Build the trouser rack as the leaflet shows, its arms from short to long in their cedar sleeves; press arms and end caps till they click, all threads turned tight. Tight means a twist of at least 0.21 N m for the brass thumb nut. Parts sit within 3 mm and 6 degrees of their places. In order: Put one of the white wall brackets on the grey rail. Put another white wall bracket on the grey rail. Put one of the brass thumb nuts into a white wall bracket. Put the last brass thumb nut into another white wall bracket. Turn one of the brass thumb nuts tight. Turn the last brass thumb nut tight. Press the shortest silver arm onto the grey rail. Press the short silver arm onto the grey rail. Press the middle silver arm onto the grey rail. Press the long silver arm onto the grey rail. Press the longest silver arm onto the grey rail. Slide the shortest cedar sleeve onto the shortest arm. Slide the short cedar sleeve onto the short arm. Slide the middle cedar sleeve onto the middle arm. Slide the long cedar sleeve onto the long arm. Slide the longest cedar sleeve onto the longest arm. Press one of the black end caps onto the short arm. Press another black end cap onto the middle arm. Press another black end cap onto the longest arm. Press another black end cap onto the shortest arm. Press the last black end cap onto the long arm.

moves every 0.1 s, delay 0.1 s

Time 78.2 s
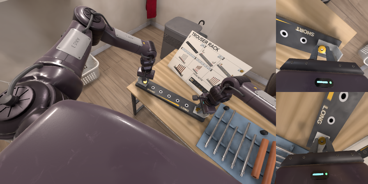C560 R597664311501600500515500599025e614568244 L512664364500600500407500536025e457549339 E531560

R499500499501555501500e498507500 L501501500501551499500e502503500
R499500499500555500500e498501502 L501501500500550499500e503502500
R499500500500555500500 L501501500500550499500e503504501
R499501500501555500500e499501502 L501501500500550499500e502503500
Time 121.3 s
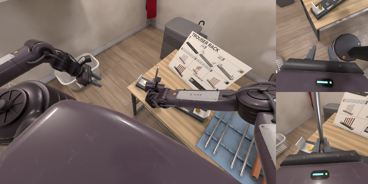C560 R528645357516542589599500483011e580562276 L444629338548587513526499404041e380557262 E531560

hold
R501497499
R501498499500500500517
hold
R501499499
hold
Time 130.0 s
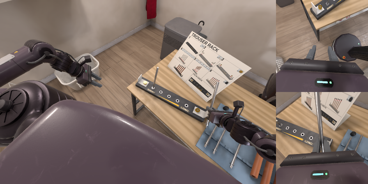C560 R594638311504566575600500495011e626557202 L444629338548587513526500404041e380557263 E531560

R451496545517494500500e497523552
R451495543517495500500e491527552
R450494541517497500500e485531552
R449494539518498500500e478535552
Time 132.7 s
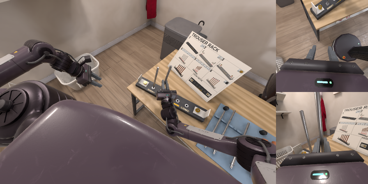C560 R541637350500500600600500500011e594596249 L444629338548587513526500404041e380557262 E531560

R500505498
R500504498
R500502499
hold
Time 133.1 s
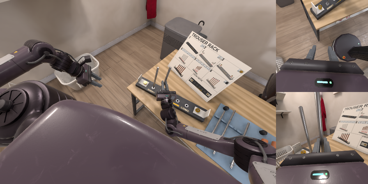C560 R541640350500500600600500500011e592597248 L444629338548587513526500404041e380557262 E531560

hold
R500501499
R500504499
R500505498
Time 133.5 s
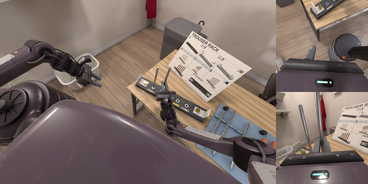C560 R541641350500500600600500500011e592598248 L444629338548587513526500404041e380557262 E531560

R500504498
R500505499
R500505499
R500504499
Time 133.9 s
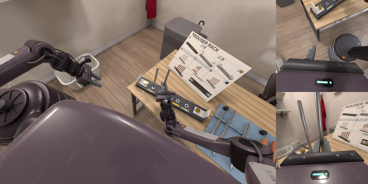C560 R541643350500500600600500500011e591599248 L444629338548587513526500404041e380557262 E531560

R500505499
R500508499
R501509499e495502502
R500510498e497501502
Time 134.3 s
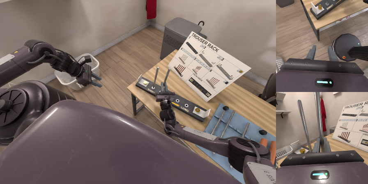C560 R541644351500498600600500500011e590600249 L444629339548587513526500403041e380557263 E531560

R500509499
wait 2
R500506499
R500503499
R500499499
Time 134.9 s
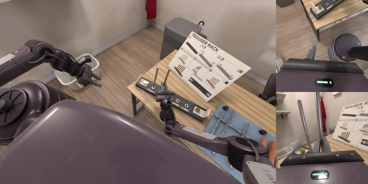C560 R541644351500498600600500500011e590600249 L444629339548587513526500403041e380557263 E531560

R500496499
hold
hold
R500497499
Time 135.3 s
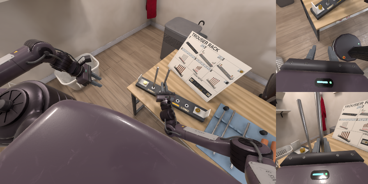C560 R541643350500500600600500500011e590599248 L444629338548587513526499404041e380557262 E531560

R500498499501500500517
R500499499
R500499499500500500500
hold
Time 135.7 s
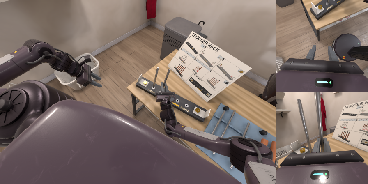C560 R541644350500500600600500500011e590599248 L444629338548587513526500404041e380557262 E531560

hold
hold
hold
hold
hold
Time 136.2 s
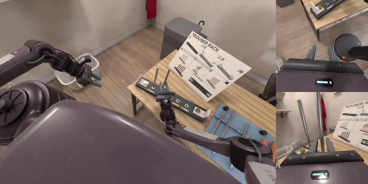C560 R541643351500500600600500500028e591599248 L444629338548587513526499404041e380557262 E531560

hold
R501500498
hold
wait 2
R500499493
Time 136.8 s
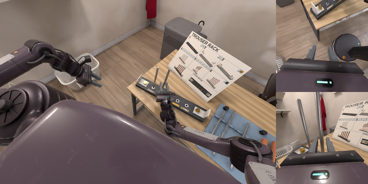C560 R541644350500500600600500500028e591599248 L444629338548587513526500404041e380557262 E531560

R500499485
R500500479
R501499476500500500500e507505485
R505499478495499500500e516498484
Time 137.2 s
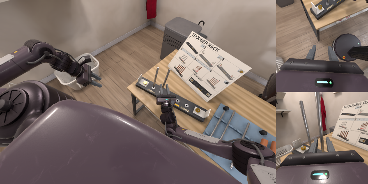C560 R541644345500500600600500500028e592600246 L444629338548587513526499403041e380557262 E531560

R510498482490498500500
R519496483487496500500
R527495481485495500500
R530494481485494499500e541457477
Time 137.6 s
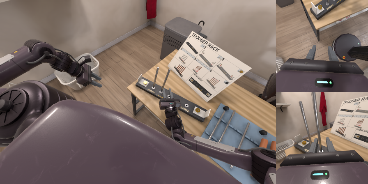C560 R548643336496516599600500504028e609590236 L444629338548587513526499404041e380557262 E531560

R530495481486493499500e535455476
R529496481486494499500e528459474
R528497482486496499500e522464473
R528498482486497498500e517467474
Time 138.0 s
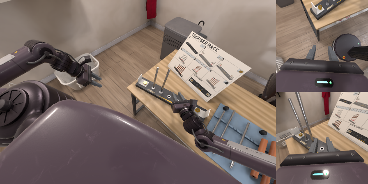C560 R559641329489534593599500512028e619576228 L444629338548587513526500404041e380557263 E531560

R528498483486497498500e513468476
R527500483486498499500
R526501483486499499500
R525502482485500498500
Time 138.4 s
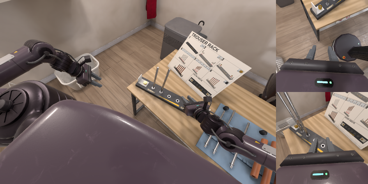C560 R572641321487556582599500516028e626560214 L444629338548587513526499404041e380557263 E531560

R524502482484501497500
R525503482484502498500
R525504481484504498500e501484500
R524506479482505498500
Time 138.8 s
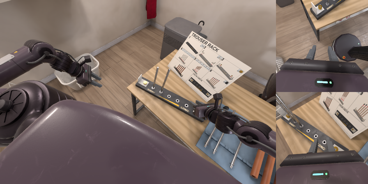C560 R583642313491574567599500514028e627553210 L444629338548587513526500404041e380557263 E531560

R524507478481507498500
R524509477480510499500
R523509476478512500500
R523510474477515501500
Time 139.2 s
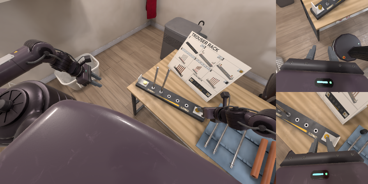C560 R593645305498588547600500504028e627550213 L444629338548587513526500403041e380557263 E531560

R522510473477517502500e497493527
R520511473477519504500
R519510473477521506500
R517510473478522508500
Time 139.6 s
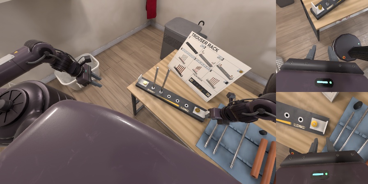C560 R604650292502600510597500474028e626548224 L444629338548587513526500404041e380557262 E531560

R516509475479521509500e495501524
R514509477481520510500e494503522
R513508481483518510500e493509520
R509509484486514510500e493512519
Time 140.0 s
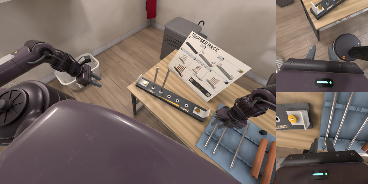C560 R611654282487597480583500445028e623550233 L443629338548587513526500404041e380557262 E531560

R505507490490510508500e493510518
R502506494493506506500e492506516
R500504497496503503500e494503513
R500502499499501501500e497501507
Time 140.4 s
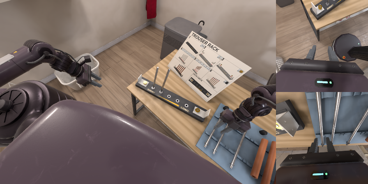C560 R613657278473591469575500434028e620553239 L443629338548587513526500404041e380556262 E531560

hold
R500500499500500500500
R500499499
R500501499
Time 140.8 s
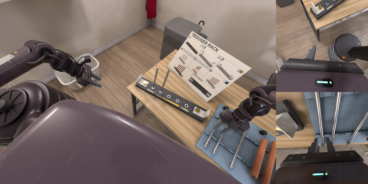C560 R613658278472591469575500433028e620553239 L443629338548587513526500404041e380557262 E531560

R500506498
R500513498
R500521499500500500500
R500525499
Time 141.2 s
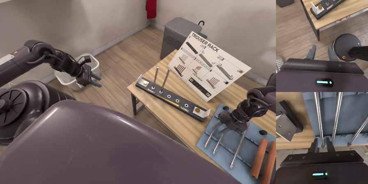C560 R613662278472591469575500433028e620555240 L443629338548587513526500404041e380557262 E531560

R500520499
R500513499
R500506499
hold
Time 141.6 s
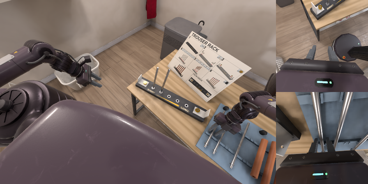C560 R613670278472591468575500433028e617561243 L443629338548587513526500404041e380557262 E531560

hold
R500500499500500500472
hold
hold
hold
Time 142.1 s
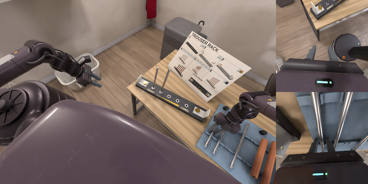C560 R613670278472591468575500433026e617561243 L443629338548587513526500404041e380557262 E531560

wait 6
R499499499
hold
hold
R500492499
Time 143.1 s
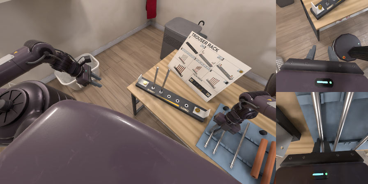C560 R613670278472591468574500433011e617561243 L443629338548587513526500404041e380557262 E531560

R500485499
R501479499
R500476500501499499500
R499476504505495496500e506480488
